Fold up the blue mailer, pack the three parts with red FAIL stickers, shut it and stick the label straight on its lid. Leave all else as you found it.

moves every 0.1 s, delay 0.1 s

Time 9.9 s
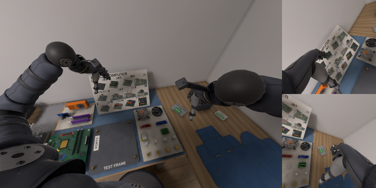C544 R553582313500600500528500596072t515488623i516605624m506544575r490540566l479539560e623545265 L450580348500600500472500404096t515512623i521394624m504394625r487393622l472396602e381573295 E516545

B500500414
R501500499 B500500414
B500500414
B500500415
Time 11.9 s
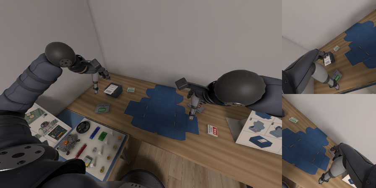C544 R553582313500600500528500596072t515488623i516605624m506544575r490540566l479539560e623545265 L450580348500600500472500404096t515512623i521394624m504394625r487393622l472396602e380573295 E516545

R499499500 L499500500
hold
hold
hold
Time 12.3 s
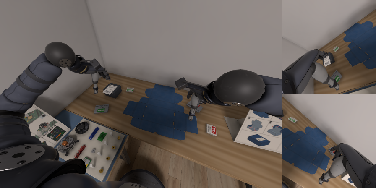C544 R553582313500600500528500596072t515488623i516605624m506544575r490540566l479539560e623545266 L450580348500600500472500404096t515512623i521394624m504394625r487393622l472396602e380573295 E516545

E499500
E486506
E462517
E440527
E434529
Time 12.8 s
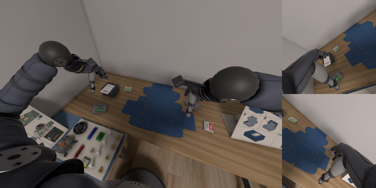C548 R543581319500600500516500599072t515488623i516605624m506544575r490540566l479539560e618544281 L436579341500600500484500401096t515512623i521394624m504394625r487393622l472396602e373572280 E509548

E451521
hold
hold
hold
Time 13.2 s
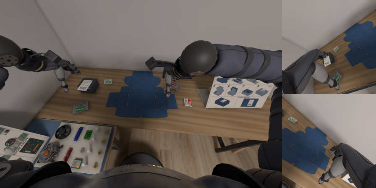C552 R528579326500600500500500600072t515488623i516605624m506544575r490540566l479539560e608543300 L419578330500600500500500400096t515512623i521394624m504394625r487393622l472396602e367571260 E500552

hold
hold
hold
R504510507499499500500t500503501i500497501 L505510507499501500500t500497501i500503501m500503500r500503500l500502501
R507521514498499499500t500511501i499489501 L510522515498502501500t500489501i500511501m500512500r500512500l500509504
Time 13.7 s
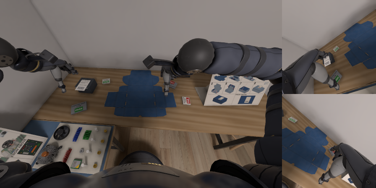C552 R528581327500600499499501600071t515488623i516605624m506544575r490540566l479539560e609544301 L419579331500600499500499400096t515512623i521395624m504394625r488394622l472396602e367572261 E499552

R511531522498499499500t500511501 L515534523497502502500t500488501i500511501m500512500r500512500
R513536526497498499500t500512500i500488498 L518540528497502502500t500488500i500512500m500512500r500512500
R514539527497498498500t500509496i500487489 L519543529497503502500t500489500i500511500m500512500r500512500l501506503
R514539527497498498500t500511490i501485483 L519542528497503502500t500495500i500502500m500502500r500506500l501506503
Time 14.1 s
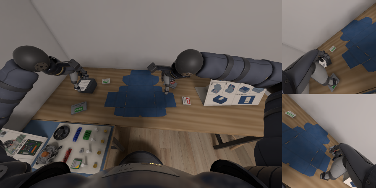C552 R533595337503600495496505600048t515503624i515588622m506544575r490540566l479539560e612553298 L425595341497600494496494400071t515497624i521410626m504410625r488409622l472405607e374582269 E499552

R513539527497498499500t501512483i501490485e505514495 L519542528496503502500t501481500i500509500m500506500r500506500l500508503
R513539527497498499500t501509486i501497493 L519542528497503502500t500498500i500499500m500501500l500506501
R514539527498498498500t500504492i500499498 L519543529497503502500t500485499i500508500m500506500
R514539527498498498500t499502499i500498499 L519543528497503502500t499505500i500501500m500502500
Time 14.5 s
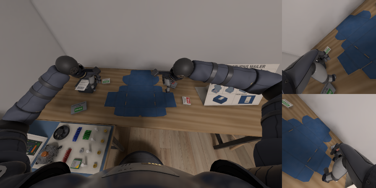C552 R539614350506599490493511599030t516515607i516578608m506544575r490540566l479539560e613559297 L435615355493599488492487401053t515484624i521416626m504415625r488415622l473414609e384590278 E499552

R513539527497498499500t499504500i500494498m500500497r500500498l500500498 L519543528497503502500i500501500
R513539527497498499500t500501499i500501500m500500499r500501500l500500499 L519543528497503502500
R513539527497498498500i500502501m500500501r500500501e493511504 L519543529497503502500
R513540526497498498500m500500502r500500501l500500501 L518541528497503501500
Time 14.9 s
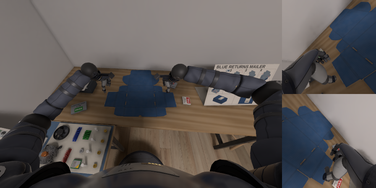C552 R545629360508599485491516598028t516517607i516577607m506544573r490540566l479539559e610565298 L442632365490598483488482402059t515490625i521416626m504416625r488415622l472413609e396597287 E499552

R513539527498498499500i500501500m500500501 L515535524498503501500
R513539526498498499500 L512527518499502501500
R511532522498498499500 L506514510
R508524516498498499500 L502505503500500500500
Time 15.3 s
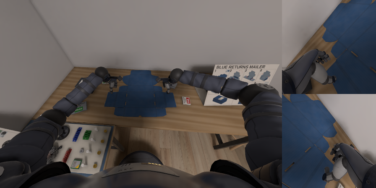C552 R550645370510598481488520597029t516516607i516577607m506544575r490540566l478539560e604572301 L447644373488597481485479403059t515490625i521416626m504416625r488415622l472413609e405600291 E499552

R504512509
R501503503
R500500500
hold
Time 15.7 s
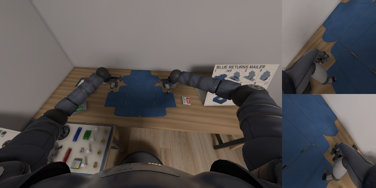C552 R551649373511597480487521597029t516516607i516578607m506544575r490540566l478539560e603573302 L447644373488597481485479403059t515490625i521416626m504416625r488415622l472413609e405600292 E499552

R500502500 L500501500
R500510499 L500511499
R500519498 L500520499
R501520499e496508500 L501520499
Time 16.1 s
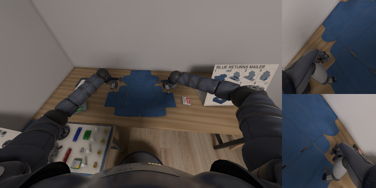C552 R551654372511597480487521597029t516516607i516578607m506544575r490540566l478539560e602575302 L447649373488597481485479403059t515490625i521416626m504416625r488415622l472413609e406601291 E499552

R501516500e496504501 L501515500
R501512500 L500512500
R500510499 L500510500
R499506500 L500507499
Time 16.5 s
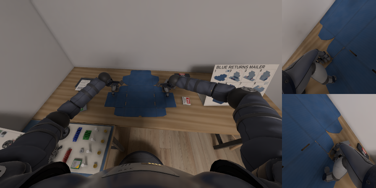C552 R552658373511598481487520597029t516516607i516577606m506544575r490540566l478539560e600577303 L447653374489598482485480403059t515490625i521417626m504416625r488415622l472413609e407603291 E499552

hold
hold
R500505499i500501502 Li501498500
R500504497 L500506497
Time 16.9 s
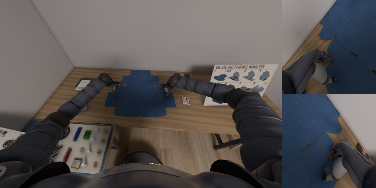C552 R552658373511598482487520597029t516516607i516576606m506544575r490540566l478539560e600577303 L447653374489598482485481403058t515490625i520417625m504416625r488415622l472413609e407603290 E499552

R501503491 L501505491i501497500
R502502484i500502502 L503503485
R503502477 L505503479
R504502474499501499500 L505503475
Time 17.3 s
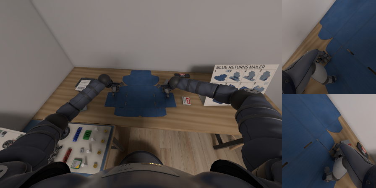C552 R552658368511598482487520597030t516516607i516578608m506544575r490540566l478539560e604577300 L448653368489598482485481403061t515490625i521412625m504416625r488415622l472413609e405604287 E499552

R504503473 L505503474498501501500i501503500
R504503473i500500501 L505503475i501504500
R504503474 L506504475498501500500i501504500
R504503474498501500500i500499501e513497490 L506503475i501504501e490502489
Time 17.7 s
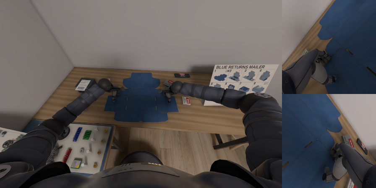C552 R554658356511598482488519597030t516516607i516579608m506544575r490540566l478539560e610577294 L451653357488598483485481403060t515490625i521414625m504416625r488415622l472413609e401606282 E499552

R504503473 L505503474
R503503473 L506503475i501504501
R503503473 L506504474498501500500
R503503475i500499501 L506504476i501503500
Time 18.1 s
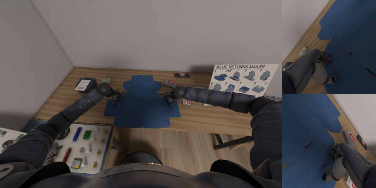C552 R555658347511598481489520597029t516516607i516578608m506544575r490540566l478539560e616576290 L453653349488598483484481403059t515490625i521416626m504416625r488415622l472413609e397607277 E499552

R502503483 L504503484
L502503493
Li502500500
hold
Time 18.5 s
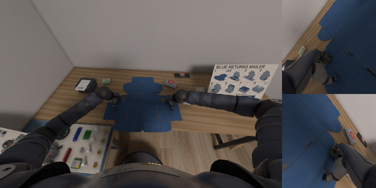C552 R555658343511598481489520597029t516516607i516577608m506544575r490540566l478539560e617576288 L453653345488598482484480403058t515490625i521418625m504416625r488415622l472413609e396607275 E499552

R500500498 L501501498
R500489499 L502489500499502500500i501498500
R497478498500499500500 L504477504499504500500
R486479489501495501500 L512478508500509498500
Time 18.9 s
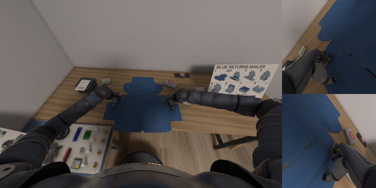C552 R555653343511598481489520597029t516516607i516577609m506544575r490540566l478539560e618574287 L454648345488598482481480404059t515490625i522417625m504416625r488415622l472413609e396606277 E499552

R474488476502490503500i500500499e500497500 L522488508500515497500i499499500
R466497468502487504500e498502501 L527496508501518497500
R464501467503486504500 L528499509501518497500
R463503466503486503500 L528501508501518496500
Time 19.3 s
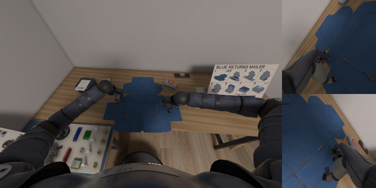C552 R540651329509599487469515594029t516516607i516577608m506544575r490540566l478539560e618575287 L466645350488598486455482412059t515490625i521416625m504416625r488415622l472413609e400605282 E499552

R463502466503487503500 L527501508501518496500
R463503465503487504500 L527501508501518496500
R463503465503487504500e488514506 L527501508501519496500
R464503465502488504500 L527501508501519496500
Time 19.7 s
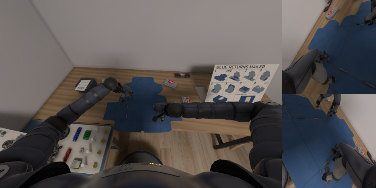C552 R526652317506600493453509588029t516516607i516577608m506544575r490540566l478539560e613582289 L476646353490599490435485426059t515490625i521416625m504416625r488415622l472413609e406605288 E499552

R465504465502489503500 L527501508502518496500
R467505464502490503500 L527501508502518496500
R468505464502492502500 L527501508501518496500
R473505469501494502500e478520505 L527501508501518496500
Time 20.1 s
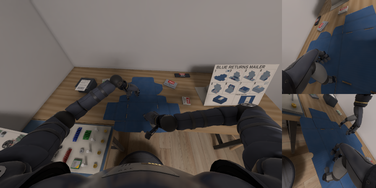C552 R510654300503600497439504579029t516516607i516577608m506544575r490540566l478539560e605591291 L490646357494600494414492449059t515490625i521416625m504416625r488415622l472413609e414604293 E499552

R479505476501496501500e481515505 L527501508501518497500
R489503486e489509502 L527501509501518497500
Re497504500 L526501509501518496500
L522501507501515497500
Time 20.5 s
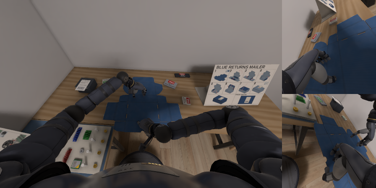C552 R506655295502600498437503578029t516516607i516577608m506544575r490540566l478539560e599595293 L501647361498600496404497473059t515490625i521416625m504416625r488415622l472413609e424602299 E499552

L517500505501511498500
L509500503501506499500
hold
L500500499
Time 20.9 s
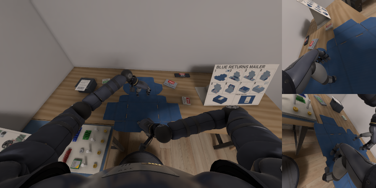C552 R506655295502600497437503578029t516516607i516577608m506544575r490540566l478539560e599595293 L504647362498600497402498481059t515490625i521416625m504416625r488415622l472413609e430600302 E499552

L500500499500500499500
L500500500
L500500500500500500500
R499501500501500501500 L500501500
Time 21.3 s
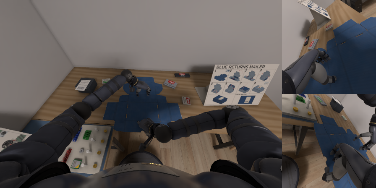C552 R506655295502600498437503578029t516516607i516577608m506544575r490540566l478539560e600595293 L504647362499600497402498481059t515490625i521416625m504416625r488415622l472413609e429601302 E499552

R499505500506500505500 L500510498
R499510499511500509500 L499520497500501500500
R500510498513500511500 L500521497
R501508499514500512500 L500515499
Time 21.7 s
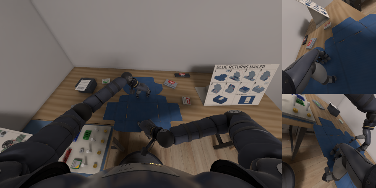C552 R505658295492599510438487577029t516516607i516577608m506544575r490540566l478539560e604599286 L504653361499600497402498482059t515490625i521416625m504416625r488415622l472413609e430603300 E499552

R501506499514500512500 L500512500
R501506499514500511500 L498514500
R501506502514500511500e509509478
R501506505513500511500e506507482 L497514500
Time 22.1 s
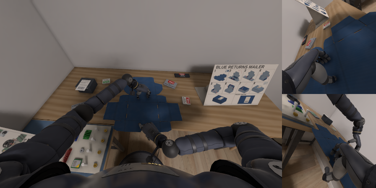C551 R505660297476592531442461572029t516516607i516577608m506544575r490540566l478539560e609604276 L505654362500600498402500482059t515491625i521417625m504417625r488415622l472413609e431603301 E499552

R501504511508500507500 Lt501500500m499497501
R501501516503500503500 Li499498500
R500497519500500500500 Lm499496501
R500494518497500497500 Lt501499500
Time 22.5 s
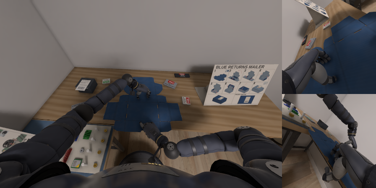C552 R505660302470588537445452568029t516516607i516577608m506544575r490540566l478539560e610604274 L505654362500600498402500482059t515491624i521417625m504417624r488415622l472413609e431603301 E499552

R499487513492501494500 Lm499496502
R498478509488501491500e495482528 Li499497501
R498469510486500489500e492474536 Lm499495502
R498464513486499488500t498501500e490469539
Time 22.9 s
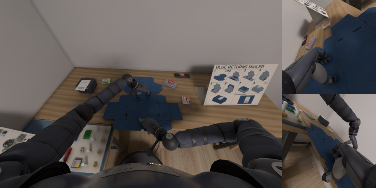C551 R505650305483596521441473576030t517515607i516577608m506544575r490540566l478539560e608597285 L505654362501600499402500482059t514491624i521417626m504417625r488415622l472413609e431604301 E499552

R499460517486499489500e489464538
R499458521487499489500e488460537 Li500497500m500495502
R500459525488499490500t498502499e488457533
R500461528489499491500t498502499e490456528 Li500496499m500494501
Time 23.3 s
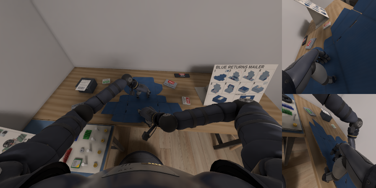C552 R505633312497600504438495578029t516516607i516577608m506544575r490540566l478539560e604581299 L505654362501600499402501482059t515491624i521416626m504417625r488415622l472413609e431603301 E499552

R500463532489500491500t498502499
R500466535490500492500
R500473532491500493500 Lt502499500i500501500
R500480526493500495500
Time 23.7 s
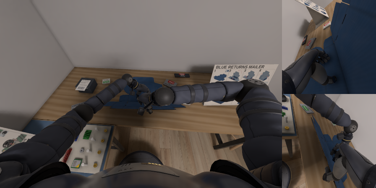C552 R506621322507599492438510578028t515517607i516577608m506544575r490540566l478539560e599566307 L505654362500600498402500482061t515491624i521413625m504417625r488415622l472413609e431603301 E499552

R500489516496500497500 Li500502500m499493502
R500498506 Li500503501
R500508493502500502500
R501518482505500504500 Lt502499501i500504501m499493503
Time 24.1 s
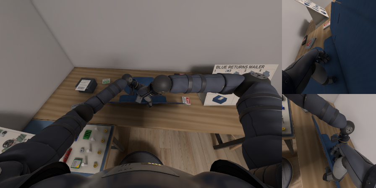C552 R506620324508599490438513578028t515517607i516577608m506544575r490540566l478539560e599565308 L505654362500600499402500482061t515491624i521413625m504416625r488415622l472413609e431603301 E499552

R501529473508500506500t500499500 Li500504500
R500535469510500508500 Li500505500m499493502
R500534470509499508500t500499500e509534482 Lm499492502
R501528473507500506500
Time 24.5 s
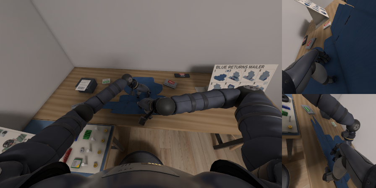C552 R505632312498600503438496578029t516516607i516577608m506544575r490540566l478539560e602578302 L505654362500600499402500482059t515491625i521417626m504417625r488415622l472413609e431603301 E499552

R500518477502501502500
R500509480496503498500
R500502487490504493500 Lm499491502
R500498492487505491500 Lt501499500i500501500
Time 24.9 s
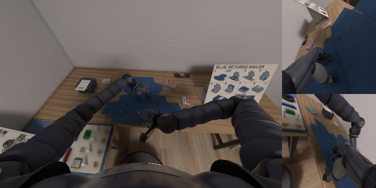C552 R505637302500600499441501581029t515516607i516577608m506544575r490540566l478539560e600584301 L505654362500600499402500482059t515491625i521417626m504417625r488415622l472413609e431603301 E499552

R500498498491503493500
Li500500499
Lm498491502
R501500502
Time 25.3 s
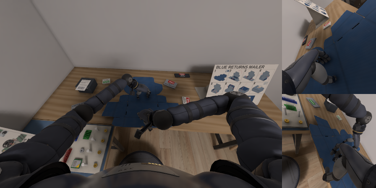C552 R506636301506599492443510582029t515516607i516577608m506544575r490540566l478539560e597583303 L505654362500600499402500482059t515491624i521417625m504416625r488415622l472413609e431603301 E499552

R501500503500501500500 L498513499t501496500i500505500m499500501r500504500l500505500
R502499507498505500500t501500500 L498504499t500488500i500513501m500511501r500512500l500513500
R505498513497509499500 L497492499m500512500r500512500l500513500
R509495520496512498500e503492502 L494477497t500489500i500505500r500511500l500505500
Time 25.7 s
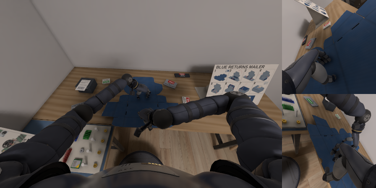C552 R507635302506599489449513585029t516516607i516577608m506544575r490540566l478539560e596583302 L504653361499600498402499482041t515482625i521427626m504424626r488425622l472424609e430603300 E499552

R511493526496514499500e506488501 L489464494499498501500t500497500i500503500m500507499r500505500l500504500
R513494536496511502500e515486496 L476471485499497502500t500497500i500502500l500502500
R514496545497507505500 L464484478499496502500t500495499i500505500e459498487
R513497551499505505500 L458494474498496502500t502480494i499512497m500505498
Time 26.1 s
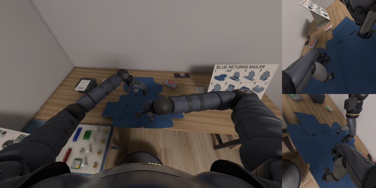C552 R513633320500598482463517591029t516516607i516577608m506544575r490540566l478539560e602577301 L493641354497600497403496477029t515475624i521432625m504430625r488430622l472428609e418601298 E499552

R512498551500505504500 L456496474498496502500t500499500i500500499m500501500
R510498551500506503500 L455497473498496502500i500497500
R509497551501508501500 L456497473498496502500
R507497551501508500500e491493509 L457497474498496503500m500499501
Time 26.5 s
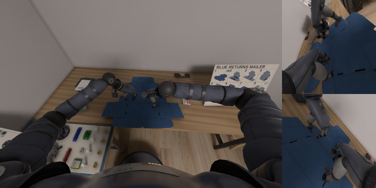C552 R516632339496598482470516594029t516516607i516577608m506544575r490540566l478539560e604575301 L476640344495600495404493472027t515474624i521432625m504432625r488430622l472428609e400600287 E499552

R507498550501508500500e489493510 L456497474498496503500
R508498550502507499500e487495510 L456496474498496502500
R509497550502507499500e486496510 L456496473498496502500
R509497550502506499500 L457497474498496503500
